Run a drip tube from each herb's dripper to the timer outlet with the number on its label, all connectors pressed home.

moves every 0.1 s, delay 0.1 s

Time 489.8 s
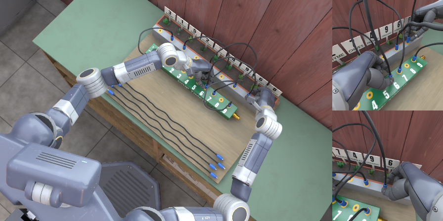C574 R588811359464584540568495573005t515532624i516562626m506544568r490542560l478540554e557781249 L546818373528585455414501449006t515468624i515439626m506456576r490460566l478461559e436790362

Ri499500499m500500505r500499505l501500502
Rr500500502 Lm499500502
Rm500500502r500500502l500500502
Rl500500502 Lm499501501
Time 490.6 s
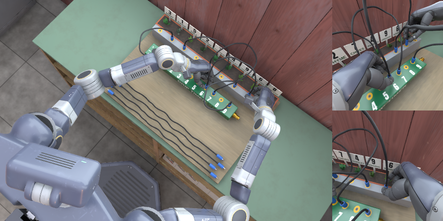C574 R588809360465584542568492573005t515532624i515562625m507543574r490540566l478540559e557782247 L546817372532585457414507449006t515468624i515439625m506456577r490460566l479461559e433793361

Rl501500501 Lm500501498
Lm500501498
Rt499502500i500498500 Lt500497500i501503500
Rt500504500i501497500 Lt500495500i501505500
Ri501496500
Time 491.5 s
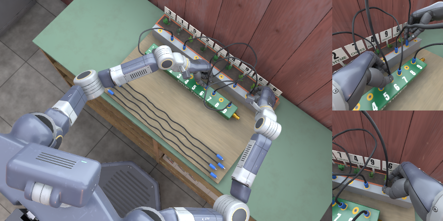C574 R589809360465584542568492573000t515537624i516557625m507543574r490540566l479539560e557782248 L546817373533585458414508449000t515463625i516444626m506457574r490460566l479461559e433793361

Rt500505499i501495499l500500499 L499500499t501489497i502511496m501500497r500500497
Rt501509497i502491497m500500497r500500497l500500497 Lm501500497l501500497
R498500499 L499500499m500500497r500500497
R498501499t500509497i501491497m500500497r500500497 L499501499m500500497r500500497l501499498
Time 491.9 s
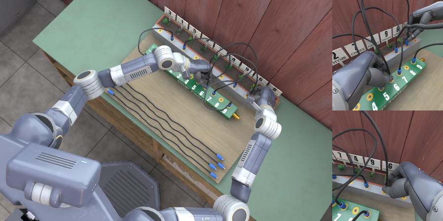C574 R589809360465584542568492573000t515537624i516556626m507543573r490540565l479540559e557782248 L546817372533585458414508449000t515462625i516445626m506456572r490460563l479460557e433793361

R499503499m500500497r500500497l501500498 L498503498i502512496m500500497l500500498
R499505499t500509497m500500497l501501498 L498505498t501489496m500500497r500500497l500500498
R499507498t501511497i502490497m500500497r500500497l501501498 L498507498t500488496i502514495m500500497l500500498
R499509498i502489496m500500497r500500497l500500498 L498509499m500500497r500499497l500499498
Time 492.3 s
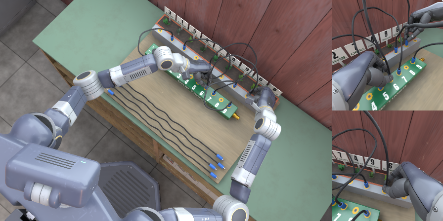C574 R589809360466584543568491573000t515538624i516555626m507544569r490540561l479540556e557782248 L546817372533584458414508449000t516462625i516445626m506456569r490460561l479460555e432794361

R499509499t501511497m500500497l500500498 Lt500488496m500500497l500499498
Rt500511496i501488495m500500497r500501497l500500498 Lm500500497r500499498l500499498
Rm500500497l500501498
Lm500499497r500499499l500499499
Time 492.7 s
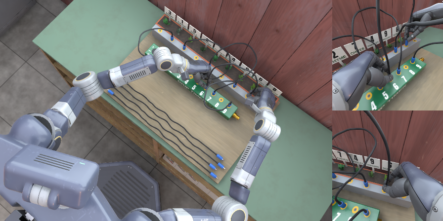C574 R589810359466583543568491572000t516540624i516556626m507544566r490540558l479540553e557783248 L546817372534584458414509449000t516461624i516445626m506456565r490459558l478459552e432794360

hold
R498508500i502488496m500501499r499501499l500501499
R497509500 L499509500r500499499
R498511500 L499511500
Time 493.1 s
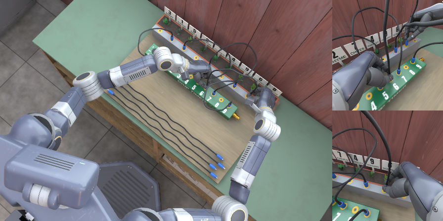C574 R589810359466583543568491572000t516540624i516556625m507544563r490541557l478541552e557783248 L546817372534584458414509449000t516461624i516445626m506454563r490459557l478458551e432794360

R499515500r500502499 L498515500
R499518500 L498518501
R500521500 L499521501
R500525500 L500521501
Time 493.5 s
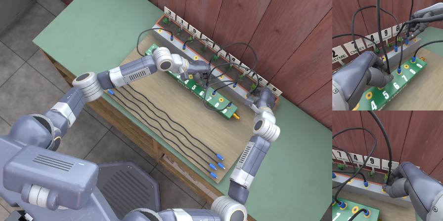C574 R589810359466583544568490572000t517541623i516557626m507545563r490543556l478542551e557784248 L546819372535584458415510449000t517461624i516444626m506454563r490458556l478458551e432795360

R500528500 L499524501
R499529500 L499526501
hold
R499528500 L499525501500500504500
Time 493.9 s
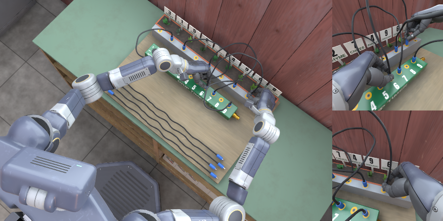C574 R589811359467582546568488572000t520544622i516559626m507545563r490543556l478542551e556785248 L546819372536583458415511449000t519461624i516444626m506454563r490458556l478458551e433795359

hold
hold
R498512501 L500512500
R497500503t495504499e504491500 L501501499r499499500
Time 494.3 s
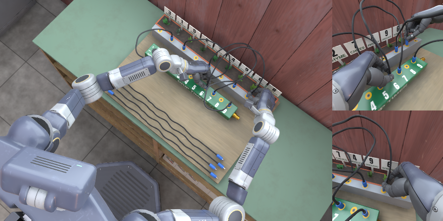C574 R589811359467582546568488572000t521545622i516560627m507545563r490543556l478542551e556785248 L546819372536583458415512449000t519461624i516444626m506455563r490458556l478458551e432796359

R497499503t495500500i501488496m500500502r500499502l500499501 L501499499t497493497i501510496m500500502r500500502l501501501
Rt495494501i500497498m500500504r500498506l501499503 Lt497500499i500500499m500502507r500502506l501501503
Rt495489502i500503500m500498508r500499506l501498507 Lt497505500i499494500m500501507r500502505l501502507
R497501498t495489502i500504500m499499509r500498508l501498506 Li499493500m500501505r500502508
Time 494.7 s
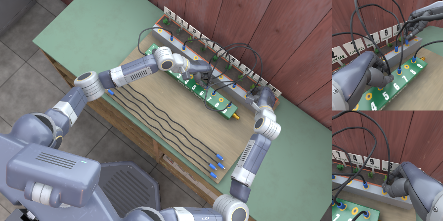C574 R589810360465584542568491573000t520542623i516557626m507545565r490542558l478541552e557782248 L547819372533584458414508449000t517463624i516445626m506455565r490458558l479459552e433795360

Rt495490502i499505500 L499500499t498506500i499494500m500500504l500501504
Ri499502500l500499502 Lt499503500i500497500m500500504r500500504l500501502
Rt500499500m500500502l500500502 Lt500501500m499500505
R498498499t501501500m500500501l500500501 Li500501500m499500506l500500501
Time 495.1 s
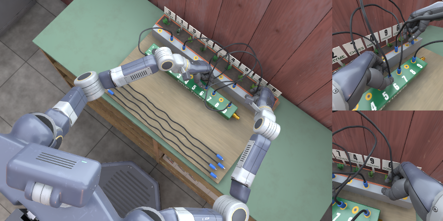C574 R588811360465584542568492573007t514531625i515562625m506543573r490540565l479539558e557783248 L547819372533585458414508449007t515468624i515438625m507455571r490460566l479461558e433795360

R499496499i500499500 L498497499t500499500m499500506
R499494499t500501500 L499495500m500501506
R499496500 L499496500
Lm500501503e500497502
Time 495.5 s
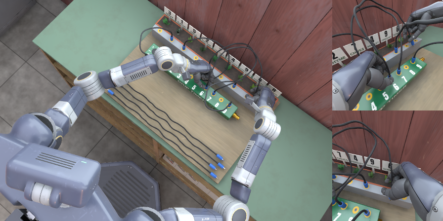C574 R588809360465584542568492573006t515532625i515561626m506543574r490540566l479539559e557782248 L547817372533585458414508449006t515468624i516439626m506456576r490460566l478461559e433794361

Lm500501502
hold
Lm500501501
Lm500501500
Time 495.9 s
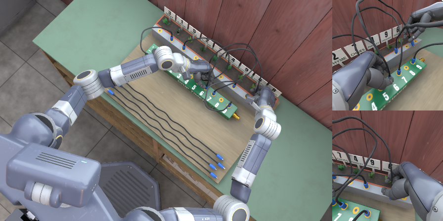C574 R588809360465584542568492573005t515532625i515561626m506543574r490540566l479539559e558782248 L547817372533585458414508449005t515468624i515439625m506457578r490460566l478461559e432793361

Lm500501500
Lm500501500
R499500499 Lm500501499
Lm500500499
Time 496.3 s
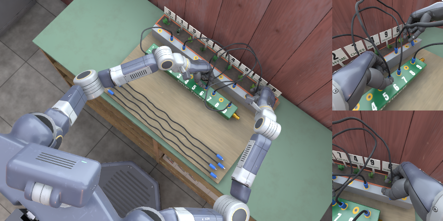C574 R588809360465584542568492573005t515532625i515561626m506543574r490540566l479539559e558782248 L547817372533585458414508449004t515468624i515439625m506458577r490460566l478461559e432793361

Lm500500499
Lm500499499
Lm500499499
R499500499 Lm500499499
R499500497
R500501495499500501500
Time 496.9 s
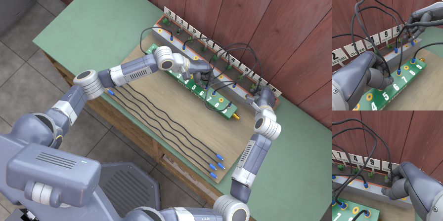C574 R589809360465584542568492573005t515532625i515561626m506543574r490540566l479539559e557782248 L547817372533585458414508449005t515468624i515439625m506456574r490460566l478461559e432793361

R501502494498500502500
R502502493497501503500
R502502493496501503500
R502502494495501504500
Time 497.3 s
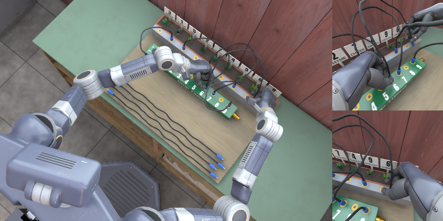C574 R589811357463584540569496572005t515532625i515561626m506543574r490540566l479539559e558782247 L547817372533585458414508449005t515468624i515439625m506456574r490460566l478461559e432793361

R502502495493501506500
R503503497492502508500
R502504499491502509500
R501504499491502508500
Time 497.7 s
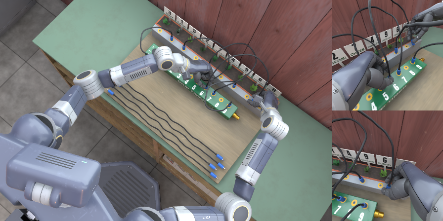C574 R591812355456584533570509571005t515532625i515561626m506543574r490540566l479539559e558778251 L547817372533585458414508449005t515468624i515439625m506456574r490460566l478461559e432793361

R499502499493502507500
R498500499496501504500
hold
R499499499
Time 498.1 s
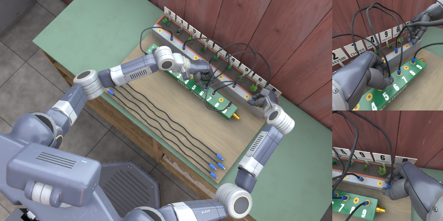C574 R591813355448582525570524567005t515532625i515561626m506543574r490540566l479539559e558774257 L547817372533585458414508449005t515468624i515439625m506456574r490460566l478461559e432793361

Rt500503500i500497500
Rt500506500i501494500
Rt500506500i501494500
Rt500506500i501493500
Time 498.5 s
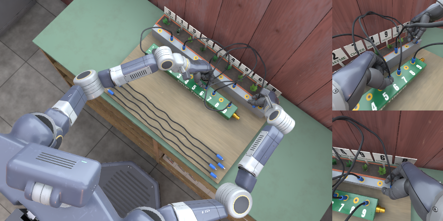C574 R591813355448582525570524567002t515534625i516559626m506543574r490540566l479539559e558774257 L547817372533585458414508449005t515468624i515439625m506456574r490460566l478461559e432793361

Rt500506499i501494499 Lm499501501
Rt500506500i501493499
Rt500506499i501494498
Rt500506500 Li500499500
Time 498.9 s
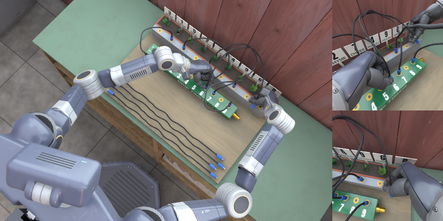C574 R591813355448582525570524567000t515540625i517552626m506543574r490540566l479539559e558774257 L547817372533585458414508449005t515468624i516439625m506457575r490460566l478461559e432793361

Rt500507499
hold
Lm501500500
hold
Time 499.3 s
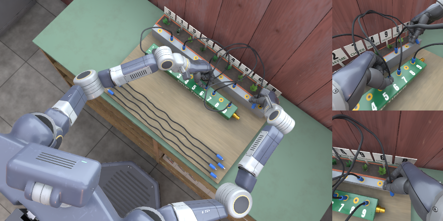C574 R591813355448582525570524567000t514542626i517553626m506543574r490540566l479539559e558774257 L547817372533585458414508449005t515468624i516439625m505457575r490460566l478461559e432793361

Rt501508498i501496499
Rt501513496i501491497m500500498r500500498l500500498
Rt502517494i502487495m500500497r500500497l501500497
Ri502485495m500500497
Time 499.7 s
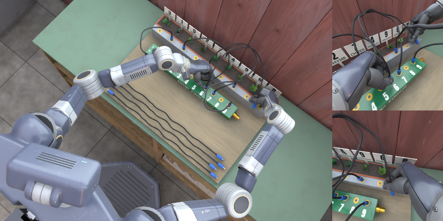C574 R591813355448582525570524567000t515544625i517554626m506544574r490540565l478539559e558774257 L547817372533585458414508449005t515468624i516439625m506457575r490460566l478461559e432793361

Rm500500497r500500497l501501497
Rm500500497r500500497
Rm500500497l500500498
Rm500500497r500500497l500500498
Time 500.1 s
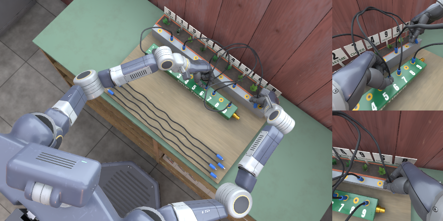C574 R591813355448582525570524567000t514544625i516554626m506544570r490540561l479540555e558774257 L547817372533585458414508449005t515468624i516439625m506457574r490460566l478461559e432793361

Rm500500497l500500498
Rm500500497r500501497l500501498 Lm499500500
Rm501500497l500501498
Rm501500497
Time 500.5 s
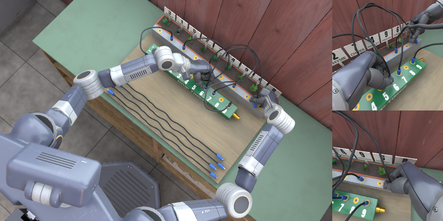C574 R591813355448582525570524567000t514544625i516553626m506544566r490540558l479540553e558774257 L547817372533585458414508449005t515468624i516439625m506457574r490460566l478461559e432793361

R499499497m500501498r500501499l500501499
R501499495501499498500m500501498l500501499
R505498490503498497500r499501499
R509498485506497496500r499501499
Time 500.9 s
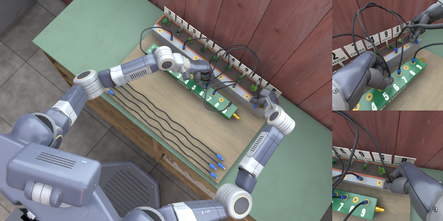C574 R592813354449582525570523568000t514544625i516553626m506545564r490541557l478541551e558774256 L547817372533585458414508449005t515468624i516439625m506456574r490460566l478461559e432793361

R511498481506496494500e502507482 Lm501500500
R511499479505495493500r500502499e502505481
R511501477504496493500
R511503475502497492500
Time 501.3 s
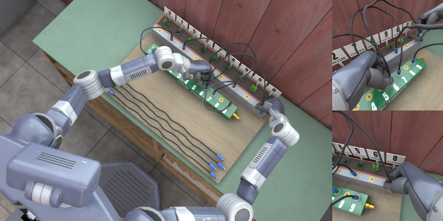C574 R597813347454584529567511573000t514544625i516553626m507545563r490542556l478542551e559777247 L547817372533585458414508449005t515468624i516439625m506456574r490460566l478461559e432793361

R511505474500497491500
R511506473499497491500
R511508474496497491500
R512510475494498490500
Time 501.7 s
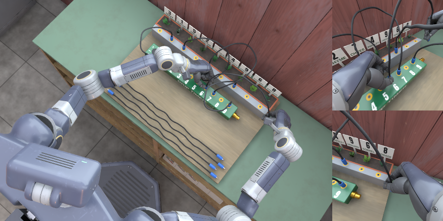C574 R603816335464589528564502577000t514544625i516553626m507545563r490543556l478542551e559781238 L547817372533585458414508449005t515468624i516439625m507456574r490460566l478461559e432793361

R511512476492499489500e501497487 Lm499500500
R511514476491500488500
R512513478490500487500
R512512481489500487500
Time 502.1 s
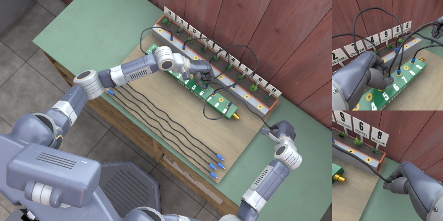C574 R609822324479596517563500578000t514544625i516553626m507545563r490543556l478542551e559781231 L547817372533585458414508449006t515468624i516439625m506456574r490460566l478461559e432793361

R511510484489500487500
R511509485489500486500
R511508487490500486500 Lm500500501
R510508488490500487500e502494500
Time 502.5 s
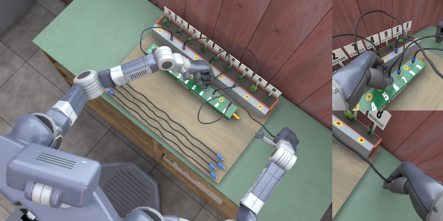C574 R616827316499600500563500578000t514544625i516553626m507545563r490543556l478542551e559780228 L547817372533585458414508449006t515468624i516439625m506456574r490460566l478461559e432793361

R508506490491500490500
R506504493494500493500
R503502496497500496500
Lm501501500
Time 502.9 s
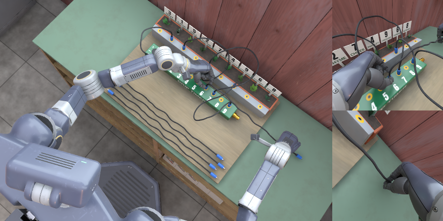C574 R621830311515598488563500578000t514544625i516553626m507545563r490543556l478542551e559778228 L547817372533585458414508449006t515468624i516439625m506456575r490460566l478461559e432793361

hold
hold
hold
hold
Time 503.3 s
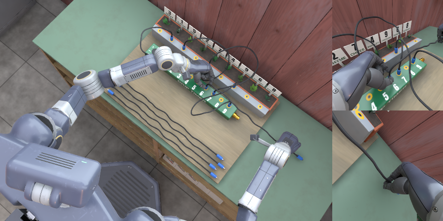C574 R621831311516598487563500578000t514544625i516553626m507545563r490543556l478542551e559778228 L547817372533585458414508449005t515468624i516439625m507457574r490460566l478461559e432793361

hold
Lm499500500
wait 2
Rt502514495i502487495r500500501
Rt502504498i501495498m500500503r500499502l501498502 Lm500500501
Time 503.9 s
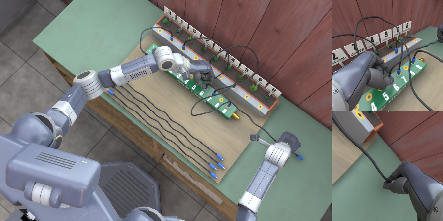C574 R621831311516598487563500578000t514544625i516553626m507545563r490543556l478542551e559778228 L547817372533585458414508449005t515468624i516439625m506457574r490460566l478461559e432793361

R499500499t501493499i499505499m500499508r500499505l500499504
Rt501489499i499511500m500498509r500498505l501498508
Rm500499508r500499504
R498499500m500500502
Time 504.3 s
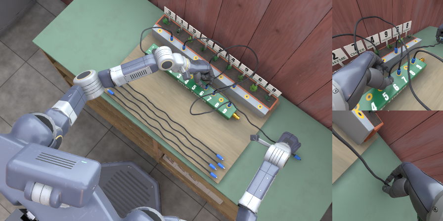C574 R621831310516598487563500578000t515536624i516558625m507543571r490542561l479540557e559779227 L547817372533585458414508449005t515468624i516439625m506457575r490460566l478461559e432793361

Rm499500502r500500502
Rr500500502l500500501
Rr500500502
R499500499r500500502
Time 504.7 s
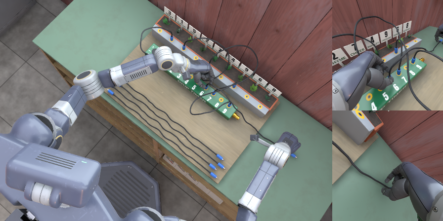C574 R621831310516598487563500578006t515531624i516562626m506543574r490541563l479539559e559779227 L547817372533585458414508449005t515468624i516439625m506457575r490460566l478461559e432793361

R500501499
R500501499r500499501
R500501499500500499500r500499501
R501500498499500498500
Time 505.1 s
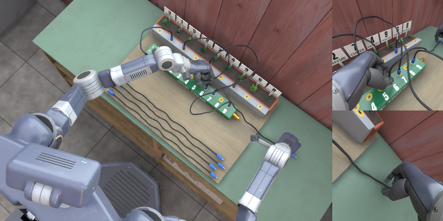C574 R622832310516598487563500578006t515531624i516562626m506543574r490541565l479539560e559779228 L547817372533585458414508449005t515468624i516439625m506457575r490460566l478461559e432793361

R504499497497499496500
R508497495495498493500 Lm500499500
R511495493493498490500
R514495492491497488500
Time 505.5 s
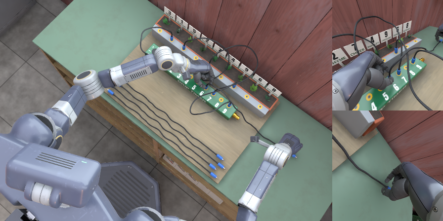C574 R625831308524595482562500579006t515531624i516562626m506543574r490540566l479539560e559778228 L547817372533585458414508449006t515468624i516439625m506456574r490460566l478461559e432793361

R515496493490497487500
R516498492490497486500 Lm500501500
R516499492491497486500e503494505
R515500492491497487500e502496505
